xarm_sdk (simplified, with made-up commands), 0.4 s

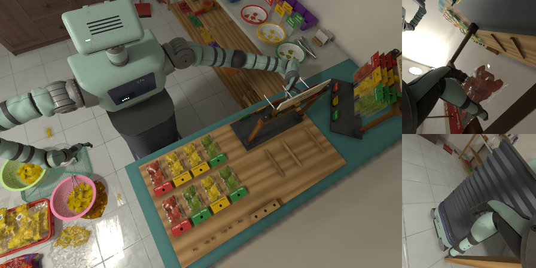R 63 -378 696, 1 0 -100, -50 87 -1, 81, tips 13 -10 103, 18 89 104, 3 90 105. L 463 656 979, 99 -2 13, 2 100 2, 77, tips 13 6 105, 17 -85 105, 3 -84 106. Base. Camera 663 -43 1749, -33 24 -91, 51 86 4
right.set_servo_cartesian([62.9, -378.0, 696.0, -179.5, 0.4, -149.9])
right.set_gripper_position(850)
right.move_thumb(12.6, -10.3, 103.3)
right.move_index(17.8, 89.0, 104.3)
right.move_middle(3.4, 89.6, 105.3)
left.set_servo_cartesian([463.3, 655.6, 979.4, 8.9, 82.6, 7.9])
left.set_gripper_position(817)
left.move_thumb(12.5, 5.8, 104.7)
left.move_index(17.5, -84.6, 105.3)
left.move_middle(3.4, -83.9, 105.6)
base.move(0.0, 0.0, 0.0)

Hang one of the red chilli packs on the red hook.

right.set_servo_cartesian([62.8, -378.0, 696.0, -179.6, 0.4, -149.9])
left.set_servo_cartesian([463.3, 657.3, 975.7, 9.5, 82.7, 8.6])
left.set_gripper_position(660)
left.move_thumb(12.4, -0.4, 106.0)
left.move_index(17.4, -80.8, 106.3)
left.move_middle(3.5, -82.5, 105.6)
